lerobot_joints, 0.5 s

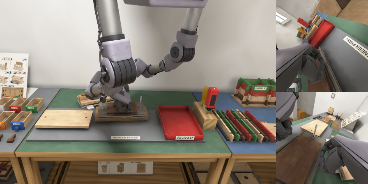R joints 1 -3 59 -138 63 101, 333 -24 925, -25 12 -96, 44 90 0, 0, tips 15 40 108, 21 50 109, 5 43 68, -11 41 61, -27 39 55. L joints -22 -4 82 -142 71 40, 200 37 926, 25 -12 -96, 44 90 0, 0, tips 15 -40 108, 21 -50 109, 5 -43 69, -11 -41 61, -27 -38 55. Torso joints 770. Base. Camera -563 463 1467, 75 -50 -44, -54 -84 5
{"right_j1.pos": 0.7, "right_j2.pos": -3.4, "right_j3.pos": 59.5, "right_j4.pos": -138.3, "right_j5.pos": 62.6, "right_j6.pos": 100.8, "right_grip.pos": 0, "right_thumb_x.pos": 14.8, "right_thumb_y.pos": 39.9, "right_thumb_z.pos": 108.4, "right_index_x.pos": 21.1, "right_index_y.pos": 50.2, "right_index_z.pos": 109.3, "right_middle_x.pos": 5.0, "right_middle_y.pos": 43.4, "right_middle_z.pos": 68.4, "right_ring_x.pos": -11.5, "right_ring_y.pos": 41.0, "right_ring_z.pos": 61.0, "right_little_x.pos": -27.3, "right_little_y.pos": 38.5, "right_little_z.pos": 54.9, "left_j1.pos": -22.2, "left_j2.pos": -4.0, "left_j3.pos": 82.0, "left_j4.pos": -141.8, "left_j5.pos": 70.5, "left_j6.pos": 40.4, "left_grip.pos": 0, "left_thumb_x.pos": 15.1, "left_thumb_y.pos": -39.8, "left_thumb_z.pos": 108.0, "left_index_x.pos": 21.1, "left_index_y.pos": -50.1, "left_index_z.pos": 109.0, "left_middle_x.pos": 5.0, "left_middle_y.pos": -43.2, "left_middle_z.pos": 68.7, "left_ring_x.pos": -11.5, "left_ring_y.pos": -41.0, "left_ring_z.pos": 60.7, "left_little_x.pos": -27.3, "left_little_y.pos": -38.4, "left_little_z.pos": 55.3, "t1.pos": 769.6, "forward.pos": 0.0, "left.pos": 0.0, "turn_left.pos": 0.0}

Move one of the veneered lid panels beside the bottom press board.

{"right_j1.pos": 1.4, "right_j2.pos": -3.8, "right_j3.pos": 53.2, "right_j4.pos": -136.6, "right_j5.pos": 58.4, "right_j6.pos": 96.6, "right_grip.pos": 1, "right_thumb_x.pos": 15.7, "right_thumb_y.pos": 41.8, "right_thumb_z.pos": 107.2, "right_index_x.pos": 21.1, "right_index_y.pos": 48.8, "right_index_z.pos": 108.5, "right_middle_x.pos": 5.0, "right_middle_y.pos": 43.4, "right_middle_z.pos": 68.6, "right_ring_x.pos": -11.3, "right_ring_y.pos": 40.5, "right_ring_z.pos": 61.6, "right_little_x.pos": -27.1, "right_little_y.pos": 38.6, "right_little_z.pos": 54.8, "left_j1.pos": -18.7, "left_j2.pos": -4.5, "left_j3.pos": 74.3, "left_j4.pos": -141.1, "left_j5.pos": 66.7, "left_j6.pos": 38.2, "left_grip.pos": 0, "left_thumb_x.pos": 15.8, "left_thumb_y.pos": -42.5, "left_thumb_z.pos": 107.1, "left_index_x.pos": 21.1, "left_index_y.pos": -48.7, "left_index_z.pos": 108.1, "left_middle_x.pos": 5.0, "left_middle_y.pos": -43.2, "left_middle_z.pos": 69.3, "left_ring_x.pos": -11.4, "left_ring_y.pos": -41.1, "left_ring_z.pos": 60.8, "left_little_x.pos": -27.1, "left_little_y.pos": -38.5, "left_little_z.pos": 55.2, "t1.pos": 769.6, "forward.pos": 0.2, "left.pos": 0.1, "turn_left.pos": 0.0}
